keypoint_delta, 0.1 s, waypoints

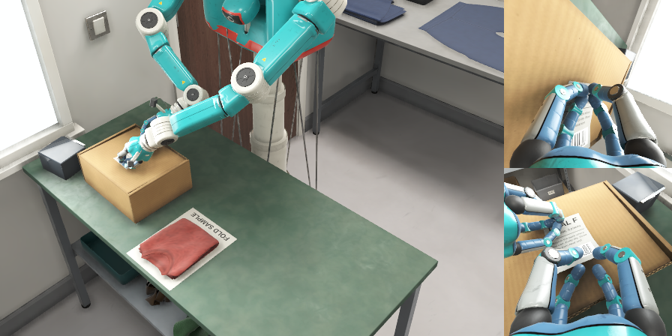R -371 1111 1471, -78 55 -30, 14 62 77, 21, tips 0 -18 123, 18 0 123, 0 17 123, -15 0 121. L -432 1124 1384, -70 68 23, -68 -52 -52, 4, tips 0 9 123, 7 0 122, 0 -8 122, -9 0 123. Base. Camera 1257, -2 64 76, 100 3 0

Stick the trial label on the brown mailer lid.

R503498504501505502500499495t500500500i499500500m500499500r497500502 L500501500498500496504504502t500500500i504500502m500498502r499500501 B500500500
